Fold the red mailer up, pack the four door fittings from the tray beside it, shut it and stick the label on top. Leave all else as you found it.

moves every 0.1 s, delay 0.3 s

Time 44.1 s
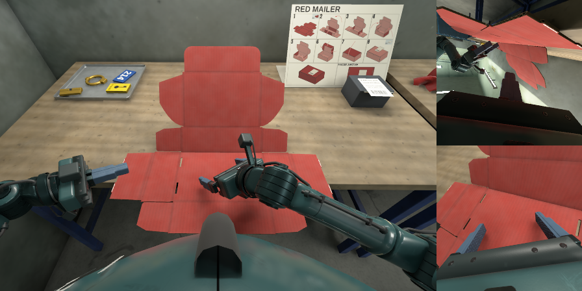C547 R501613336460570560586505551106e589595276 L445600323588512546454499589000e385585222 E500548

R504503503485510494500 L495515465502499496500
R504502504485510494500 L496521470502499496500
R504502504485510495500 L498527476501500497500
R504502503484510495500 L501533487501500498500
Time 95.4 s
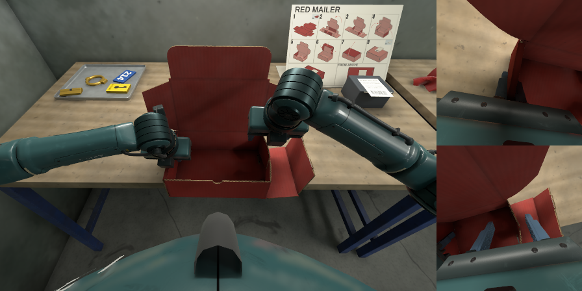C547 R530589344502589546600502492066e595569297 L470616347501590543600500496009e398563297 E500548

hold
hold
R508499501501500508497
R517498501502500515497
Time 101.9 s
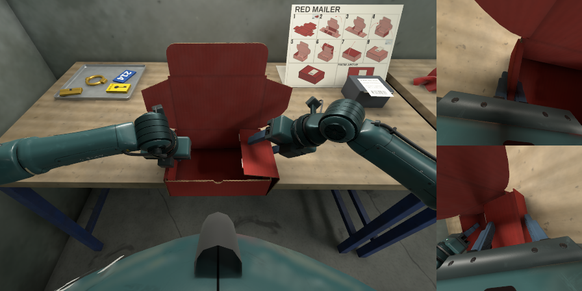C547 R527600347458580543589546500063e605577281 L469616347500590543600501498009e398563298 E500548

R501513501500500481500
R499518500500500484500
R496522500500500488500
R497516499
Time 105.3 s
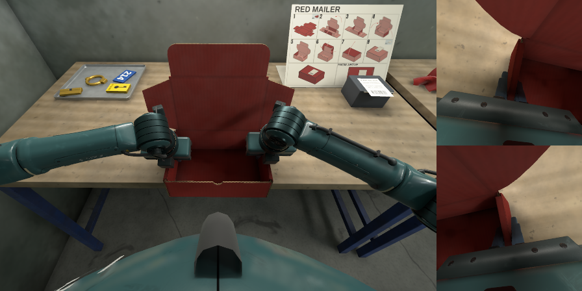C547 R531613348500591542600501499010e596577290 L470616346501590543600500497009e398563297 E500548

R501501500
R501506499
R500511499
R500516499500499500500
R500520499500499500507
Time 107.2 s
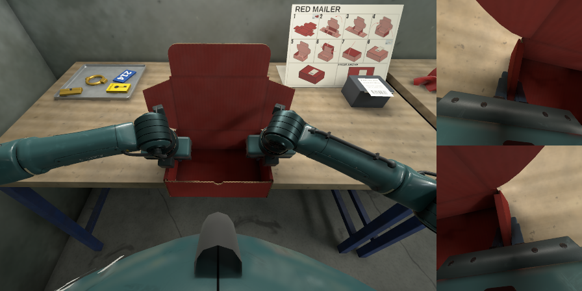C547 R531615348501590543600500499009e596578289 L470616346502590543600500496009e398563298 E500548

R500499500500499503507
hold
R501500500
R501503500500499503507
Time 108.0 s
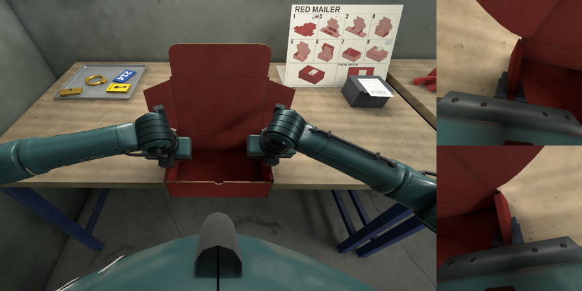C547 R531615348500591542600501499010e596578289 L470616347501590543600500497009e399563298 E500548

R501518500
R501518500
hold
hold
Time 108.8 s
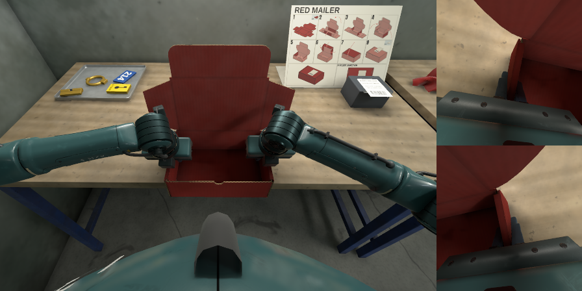C547 R531615349500591542600500499009e596578290 L470616347501590543600500497009e399563298 E500548

R505517500500499494500
R506516501501500493500
R505516501
hold
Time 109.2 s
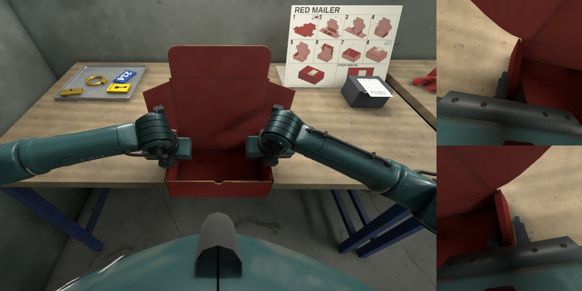C547 R532616349504591541600496499025e595578291 L470616347501590543600500497009e399563298 E500548

hold
R503514501
R500507501502500503500
R496500502502500508500
R497498502
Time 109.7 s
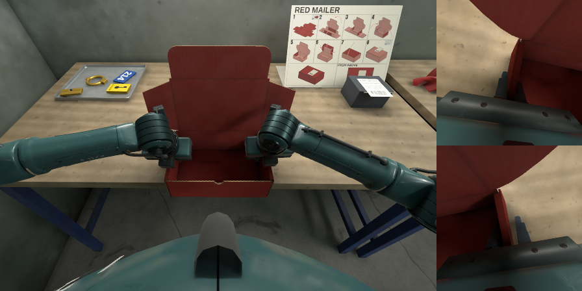C547 R532616348507591541600493499025e594578291 L470616347501590543600500497009e399563298 E500548

hold
R500500500502500501500
hold
hold
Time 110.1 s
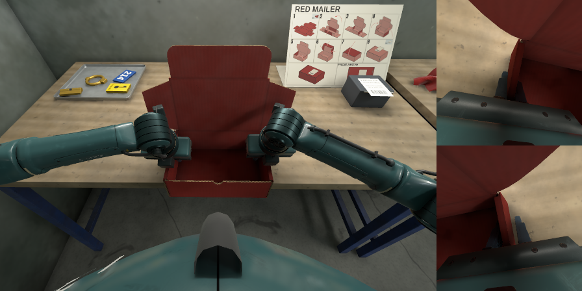C547 R531615348501591542600500499025e596578290 L470616346502590543600500496009e398563297 E500548

hold
hold
R500501500
R500502500
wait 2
R500501500500500500505
R500500500
R500498500
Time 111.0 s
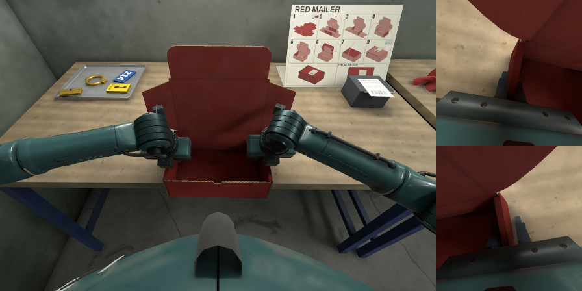C547 R531615348500591542600501499025e596578289 L470616347502590543600500496009e398563297 E500548

R500494501 L500501501
R500483505 L500501504
R500472510e498486512 L500501510
R500466518500499500500 L500500518
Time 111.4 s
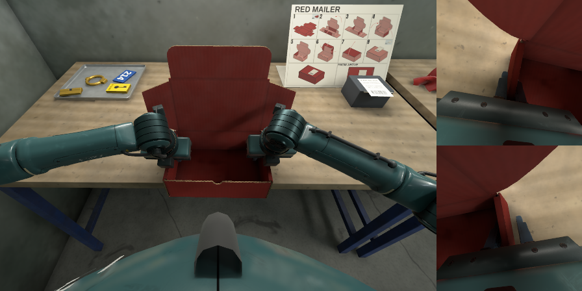C547 R531614348500591542600501499030e596578289 L470616347502590543600500496009e398563297 E500548

R500465526 L500500524500499500500
R500467531500499500500 L500500528500498500500
R501469530500498499500 L500500530
R506478517500492498500 L499500529500499500500
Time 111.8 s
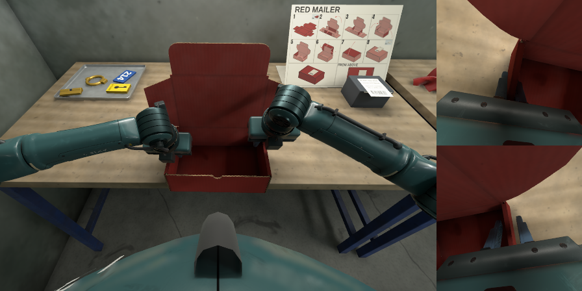C547 R531600355499591542600501500030e594571295 L470616353501590543600500496009e400562299 E500548

R511488502501485497500 L500500526
R515493495501482497500 L500499520
R514494494500483497500 L500499513500499500500
R508496496500490498500 L499500506
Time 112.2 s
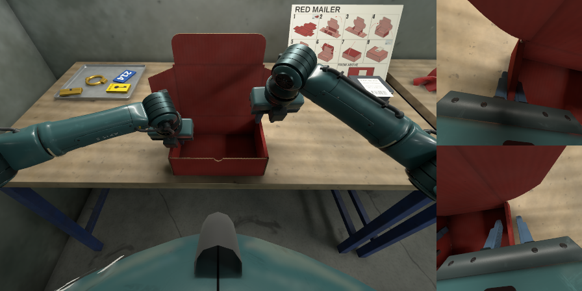C547 R534591363497591542599498512030e594566299 L470616365501591542600500498009e405561303 E500548

L500500502
hold
hold
R500500500500500500500
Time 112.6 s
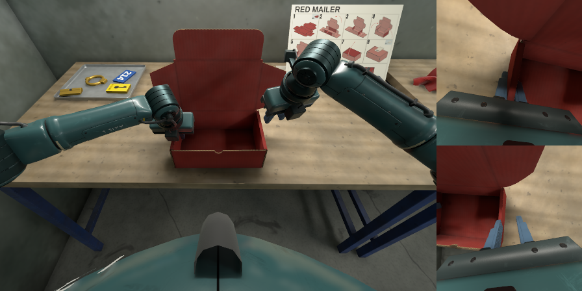C547 R537589361493591542596495528030e599564296 L470616369501591542600500498009e407561304 E500548

hold
L501499500
hold
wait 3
B501502498
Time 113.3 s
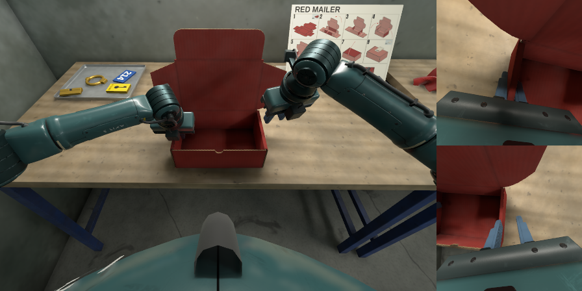C547 R537589361493591542596495527030e599564296 L470616369500591543600500498009e407561304 E500548

B503506496
B506510494
R499501500 L499500500500500500500 B509514493
B511518491
B514522488
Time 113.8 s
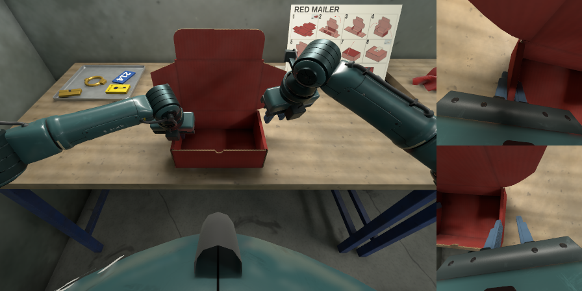C547 R537589361493591542596495527030e599564296 L470616369500590543600500498009e407561304 E500548

B516525486
B517528484
R500500500 B519530483
B521532481
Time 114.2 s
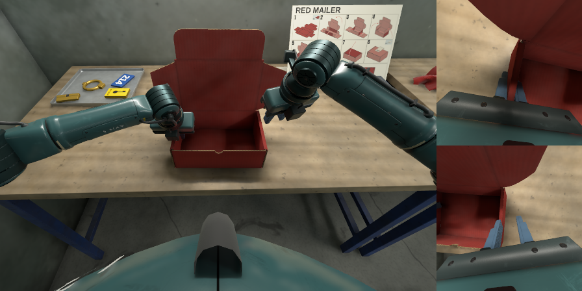C547 R537589361493591542596495527030e599564296 L470616369500590543600501498009e407561304 E500548

B522535480
B523537479
B524538479
B524538479
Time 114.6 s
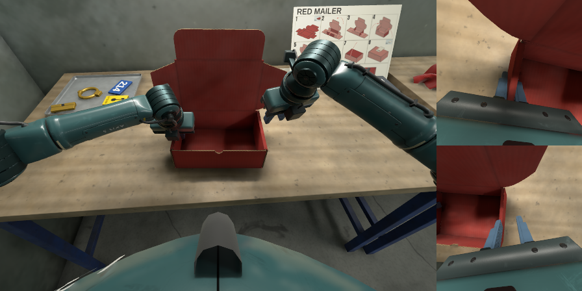C547 R537589361493591542596495528030e599564296 L470616369500590543600501498009e407561304 E500548

B524538479
L500500500 B524538478
B524537479
B523536479
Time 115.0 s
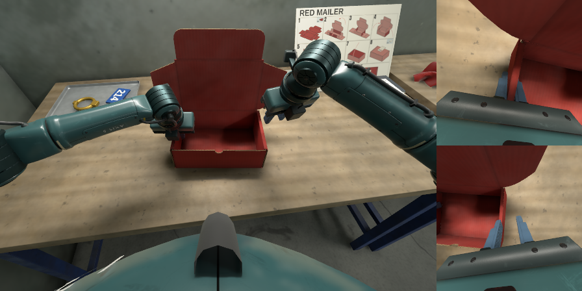C547 R537589361493591542596495527030e599564296 L470616369500590543600501498009e407561304 E500548

B522535480
B520533481
B519530483
B517528485
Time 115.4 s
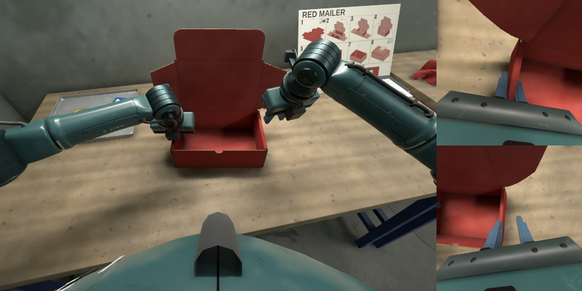C547 R537589361493591542596495527030e599564296 L470616369500590543600500498009e407561304 E500548

B516525486
B514521488
B511518490
B508514492
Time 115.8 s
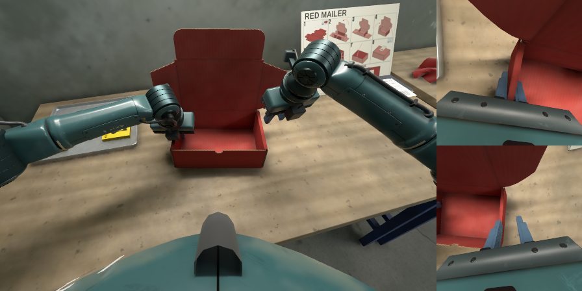C547 R537589361493591542596495527030e599564296 L470616369500590543600500498009e407561304 E500548

B506510494
B504506497
hold
hold
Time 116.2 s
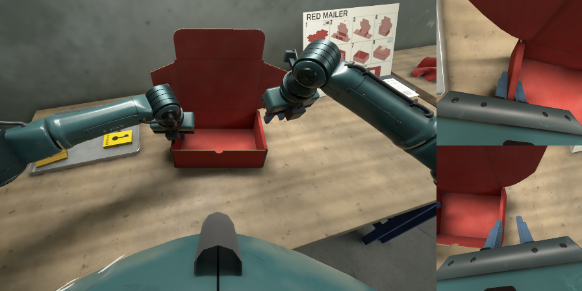C547 R537589361493591542596495527030e599564296 L470616369500590543600500498009e407561304 E500548

hold
hold
hold
R506497497500493499500 L500500500500500500540
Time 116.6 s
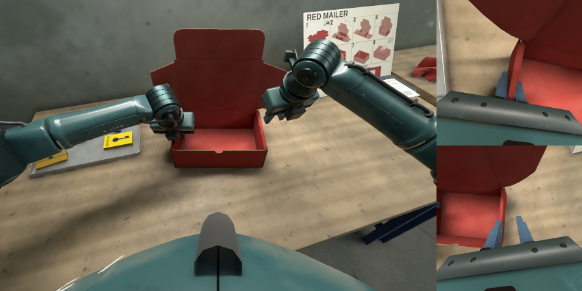C547 R537589361493591542596495527030e599564296 L470616369500590543600500498009e407561304 E500548

R512493494500485497500 L500496499500500500540
R515492493500482496500 L500478494500500500540
R514492493500482497500 L498459488500500500540
R514492493500482497500 L488454487499500500537
R514492494501482497500 L475461489
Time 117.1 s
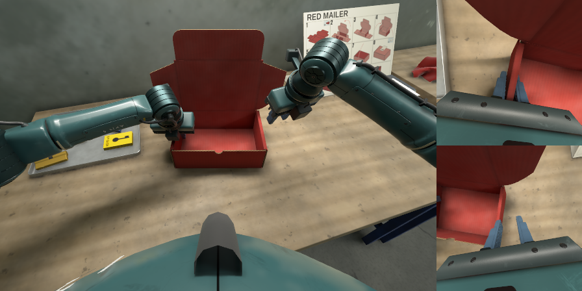C547 R541587359490591540591492541030e604562293 L470614369500590543600500498023e406559304 E500548

R513492496501482498500 L460474492497500500500
R513491498501482499500 L450485494496500500500
R514490501501482501500 L446489496497501500500
R514489503501482502500 L446490497497501500500
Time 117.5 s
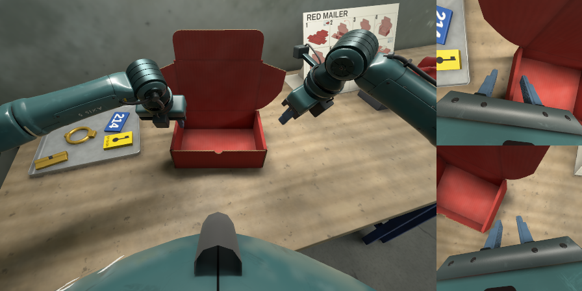C547 R547584356483591537577488563030e610559289 L463597364500591542600500498057e396551301 E500548

R513488505501482503500 L447490500497500500500
R512488507502482504500 L447493505497500500500
R511488509502483505500 L451498516497501500500
R511487511501483506500 L457504528
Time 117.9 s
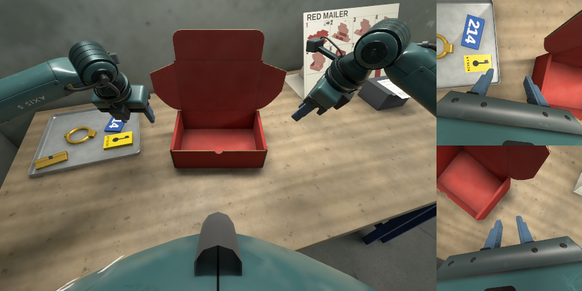C547 R552579357472590533557488581030e614556285 L440592363501593537600500497065e383547290 E500548

R511486512501483506500 L466510539499501500500
R512486512501483506500 L474514545
R512486512502484507500 L480515547500501501500
R511486512502484507500 L483515543500501501500
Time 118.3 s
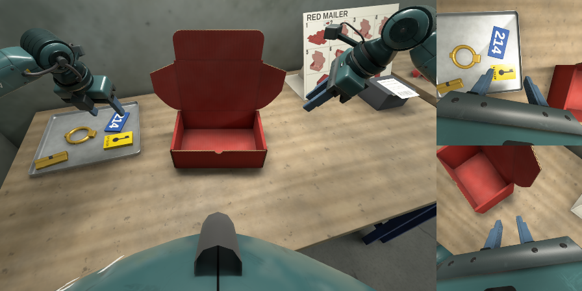C547 R557574361457587525535490593030e614555286 L420592371502594534600500496065e382546289 E500548

R511487511502483506500 L489510528
R510487510501484506500 L496505512
R507491506501490504500 L500501503
L501500501
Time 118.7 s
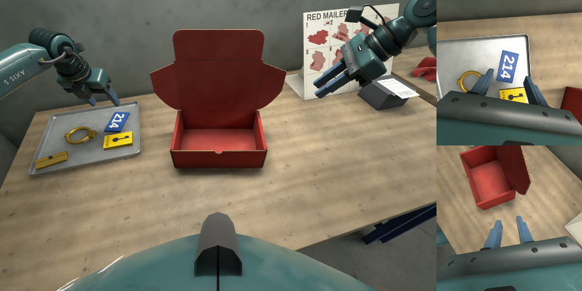C547 R562568366444581515512490599030e610553291 L411598390502594533600500495065e393548299 E500548

hold
hold
R500501500 L504520499500501500500
L507539498500502500500
